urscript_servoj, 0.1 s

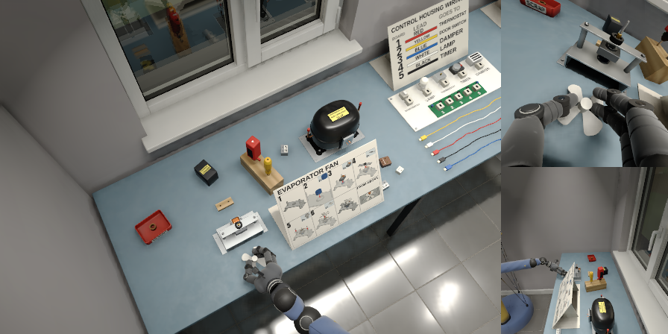R joints -30 0 37 113 9 -42 92, 346 -738 30, 43 -65 -62, -65 -70 28, 23, tips 0 -23 176, 15 23 177, -15 23 177. Torso joints 940. Base. Camera 272 -321 1642, 6 -44 -89, -100 -4 -4
servoj([-0.5260, 0.0056, 0.6403, 1.9728, 0.1542, -0.7294, 1.5988])
rq_move(216)
set_thumb([0.000, -0.023, 0.176])
set_index([0.015, 0.023, 0.177])
set_middle([-0.015, 0.023, 0.177])
set_torso([0.940])
set_base([0.000, 0.000, 0.0000])

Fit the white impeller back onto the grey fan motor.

servoj([-0.5245, 0.0039, 0.6392, 1.9674, 0.1563, -0.7241, 1.5969])
rq_move(210)
set_thumb([0.000, -0.026, 0.177])
set_index([0.015, 0.024, 0.178])
set_middle([-0.015, 0.024, 0.179])
set_base([0.000, 0.000, -0.0001])
